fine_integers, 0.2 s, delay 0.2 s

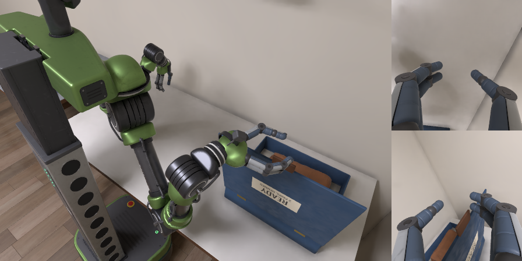R 220 -654 526, 70 -72 1, -68 -67 -30, 49, tips 0 -34 145, 12 33 147, -12 32 147. L 538 177 174, 1 0 -100, 97 25 1, 53, tips 0 36 145, 12 -34 146, -12 -35 146. Base. Camera -229 -797 965, 53 51 -67, 70 -71 2
21960,-65381,52572,16948,-10442,19545,4938,0,-3394,14532,1151,3259,14657,-1152,3248,14661,53837,17747,17361,19209,24839,103,5314,0,3573,14548,1152,-3443,14618,-1151,-3458,14629,0,0,0

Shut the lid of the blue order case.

22228,-65357,51387,16810,-10438,19544,4950,0,-3368,14548,1151,3293,14662,-1152,3282,14666,53831,17741,17295,19209,24836,92,5284,0,3575,14544,1151,-3453,14611,-1151,-3468,14622,0,4,2
